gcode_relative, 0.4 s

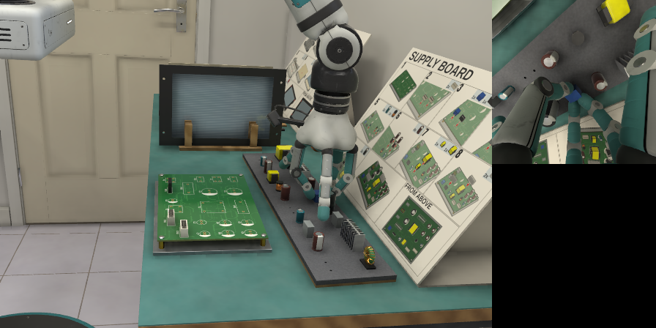R 641 -176 29, 0 0 -100, 100 6 0, 12, tips 0 -15 146, 108 -35 134, 7 11 146, -8 12 146, -110 -36 132. Base. Camera 366 -926 376, 17 92 -36, 99 -16 7

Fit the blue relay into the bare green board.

G91 G1 X-7.8 Y2.3 Z21.5 A0.0 B0.0 C0.0 S0.5
M100 (thumb) 0.0 2.2 -1.7
M100 (index) -6.2 2.0 4.7
M100 (middle) -1.6 -2.1 -1.4
M100 (ring) 1.1 -1.6 -1.5
M100 (little) 6.8 2.3 5.5
